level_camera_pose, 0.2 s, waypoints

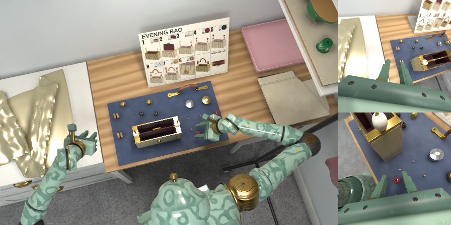R 138 1314 345, -58 81 8, 14 0 99, 41. L -313 1138 284, 13 78 61, 98 -1 -20, 24. Base. Camera 1386, 0 95 31, 100 0 0
R535829336442581508514500599041 L422785321513578561598499480024 B500500500

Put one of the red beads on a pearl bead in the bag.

R535832336442581508515500599041
